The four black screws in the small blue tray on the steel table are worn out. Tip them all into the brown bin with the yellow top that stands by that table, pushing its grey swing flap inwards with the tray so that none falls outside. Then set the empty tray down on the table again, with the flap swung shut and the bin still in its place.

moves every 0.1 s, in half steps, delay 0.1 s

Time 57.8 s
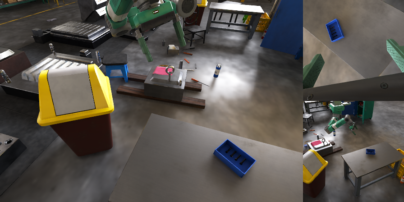C542 R509558368539585464413521455110e459560453

hold
R504500499
R518504498498494497500
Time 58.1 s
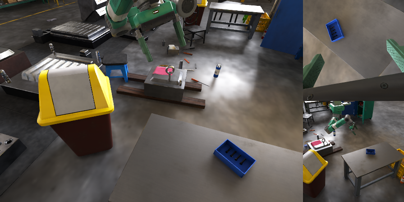C542 R509558368539585464413521455110e459560453

R543508493497486492500e504502492
R573512490496478486500e507498486
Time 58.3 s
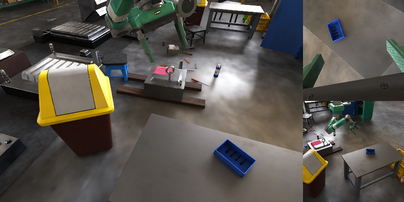C542 R512558368542584465415522452110e459560452

R601516493496470479500e511502481
R629520496494462473500e515508476
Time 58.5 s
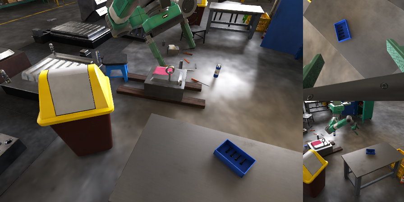C542 R521559367549581467421526445110e460560451

R651518503493460464500e519508471
R668516511495460456500e524512465
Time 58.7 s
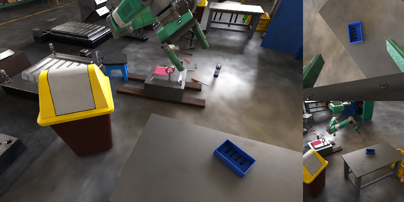C542 R535562366561575474432532434110e462561448

R678514519496462450500e528514462
R680510525498468446500e533516459
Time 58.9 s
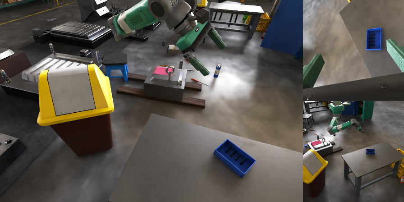C542 R553563367576563482449541424110e464562445

R674508527502476441500e534518461
R667514524508488440500e537520461
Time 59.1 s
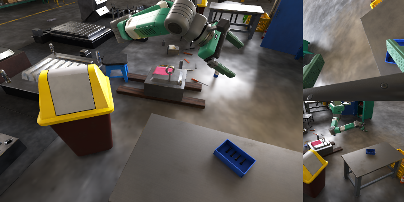C542 R572564370588547491466549420110e467563440

R653524514513500443500e538522463
R635542504520514453500e541522463
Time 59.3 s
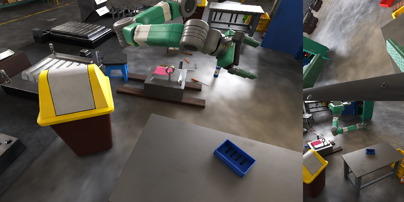C542 R589566372596528496480557421110e471564436

R615570493523526466500e542520465
R598602488527534480500e542516465
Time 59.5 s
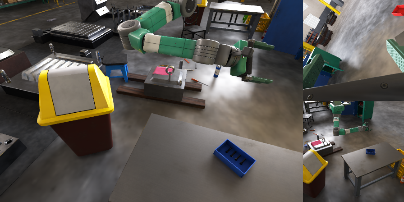C542 R602571372599514492485566426110e476566432

R577634485526540500500e543516467
R557658491517542518500e544512468
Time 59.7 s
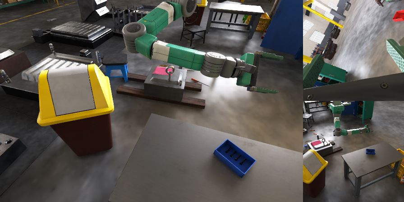C542 R612583370598510481480574435110e480568428

R537660502500538533500e544504468
R518658509490532547500e544500468
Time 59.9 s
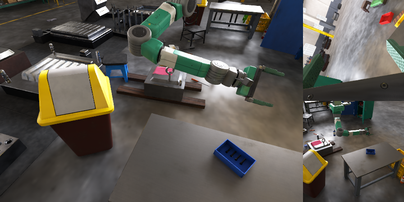C542 R618599370593518468466574442110e485570425

R498654516485524558500e544494468
R477642520480516564500e541488471
